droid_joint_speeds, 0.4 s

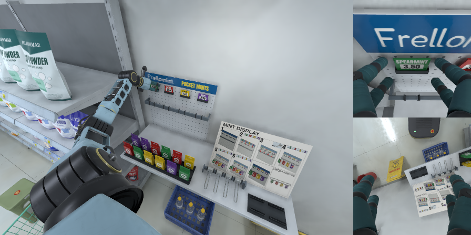R joints -14 146 46 101 -33 94 134, 375 -169 592, 0 0 -100, 0 100 0, 112, tips 19 -66 131, 19 66 131, -19 66 131, -19 -66 131. L joints 17 62 18 66 59 -54 77, 544 715 375, 76 28 -59, 34 -94 0, 71, tips 18 42 131, 19 -45 131, -19 -41 131, -19 41 131. Torso joints 853. Base. Head 45 40. Camera 113 62 762, 54 54 -64, 71 -71 0

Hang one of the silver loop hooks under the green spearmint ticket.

[0.00, 0.00, 0.00, 0.00, 0.00, 0.00, 0.00, 0.00, 0.000, 0.000, 0.000, 0.000, 0.000, 0.000, 0.000, 0.000, 0.000, 0.000, 0.000, 0.000, -0.69, -0.03, 0.67, 0.62, -0.07, -0.40, 0.27, 0.40, 0.000, 0.000, 0.000, 0.000, 0.000, 0.000, 0.000, 0.000, 0.000, 0.000, 0.000, 0.000, 0.000, 0.000, 0.000, 0.000, 0.00, 0.00]
